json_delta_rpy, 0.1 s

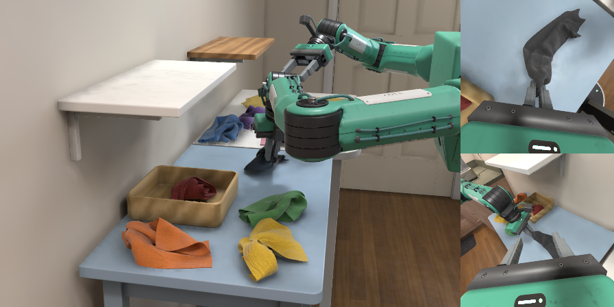R 516 -134 1064, 45 72 -53, 82 -57 -9, 64. L 551 21 876, 14 -30 -94, -91 -42 -1, 7. Base. Camera 376 1408 1328, 19 -93 -31, -98 -21 1

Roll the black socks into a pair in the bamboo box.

{"left": {"position": {"x": -6.2, "y": -4.5, "z": 16.6}, "rotation": {"roll": -1.1, "pitch": -0.4, "yaw": 1.9}, "grip": 0.06}}
